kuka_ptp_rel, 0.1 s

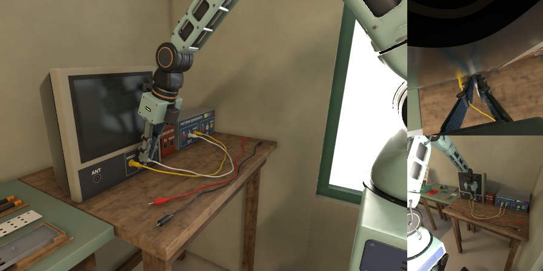R joints -8 31 -4 104 5 23 -4, 620 53 62, 38 4 -92, 8 -100 -1, 11. Torso joints 240. Camera 105 510 318, 55 -78 -29, -82 -57 0

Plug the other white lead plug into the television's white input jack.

GRIP(0.0)
